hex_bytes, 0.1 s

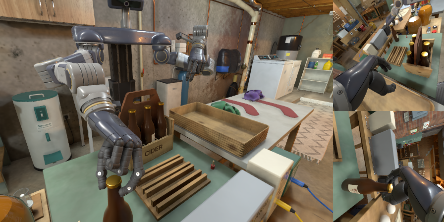R -91 247 241, -12 84 -54, 96 -4 -27, 32, tips 15 22 124, 24 69 126, 7 69 125, -10 40 66, -21 39 59. L 109 131 786, -17 98 1, 5 -1 100, 45, tips 15 -17 124, 24 -76 125, 7 -77 125, -10 -40 66, -21 -39 59. Base. Camera 463, 1 36 93, 100 -3 0

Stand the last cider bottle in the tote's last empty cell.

800800800800800800BFE80181E8008007E38008007ED800800800800800800800800800800800800800889800800800800800800800800800800800800800800800800800800
